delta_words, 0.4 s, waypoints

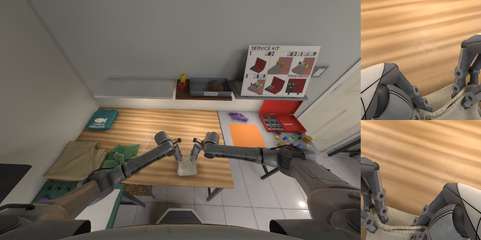R 78 785 354, -42 76 -50, 1 56 83, 0, tips 17 40 135, 26 54 136, 8 55 137, -11 48 128. L -2 785 354, 40 76 -52, -2 -56 -83, 0, tips 16 -37 135, 25 -52 135, 8 -54 136, -11 -51 131. Base. Head 0 48. Camera 837, 0 75 67, 100 0 0

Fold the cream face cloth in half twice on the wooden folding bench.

R right 3 down 7 away 2 tipnear 1t507545475i491474486m497483491r500499500 L left 3 down 11 away 1 tipnear 1 close 1t507452474i492524487m497516491r500499500 B500500500
